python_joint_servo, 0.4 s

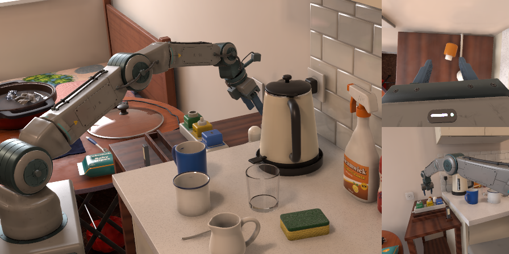R joints -34 65 -8 39 -4 50 19, 770 384 64, 47 8 -88, 24 -97 5, 57. Torso joints 506. Camera 166 -1399 814, 20 90 -39, 97 -24 -7
arm.servo_j([-0.590, 1.130, -0.139, 0.679, -0.077, 0.878, 0.337])
arm.gripper.move(0.057)
torso.move(0.506)

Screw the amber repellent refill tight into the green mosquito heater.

arm.servo_j([-0.692, 1.163, -0.349, 0.731, -0.143, 0.703, 0.708])
arm.gripper.move(0.051)
